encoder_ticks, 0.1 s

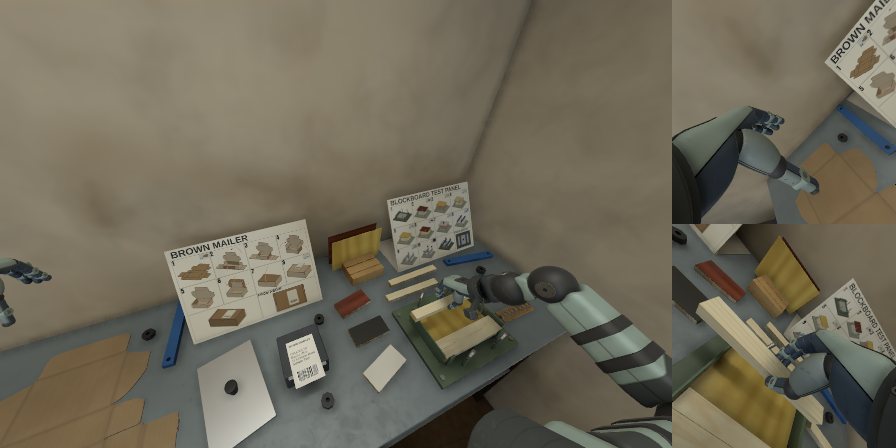R joints 128 113 62 116 65 11 -89, 367 -473 147, 1 2 -100, 100 0 1, 19, tips 12 23 104, 19 55 105, 6 55 105, -8 36 47. L joints 145 48 35 77 52 -20 -60, 581 404 358, 0 0 -100, -100 0 0, 81, tips 13 10 103, 18 -89 104, 3 -89 105, -11 -90 102. Torso joints 820. Base. Head -22 37. Camera 133 -33 718, 74 -30 -60, -38 -93 0
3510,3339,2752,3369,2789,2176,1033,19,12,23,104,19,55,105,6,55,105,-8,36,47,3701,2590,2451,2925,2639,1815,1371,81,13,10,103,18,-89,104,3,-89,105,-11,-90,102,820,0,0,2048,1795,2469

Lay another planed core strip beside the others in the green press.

3498,3369,2779,3285,2793,2133,928,5,14,44,97,18,44,101,5,45,101,-8,36,47,3700,2590,2451,2924,2639,1815,1371,81,13,10,103,18,-89,104,3,-89,105,-11,-90,102,820,0,0,2048,1795,2469
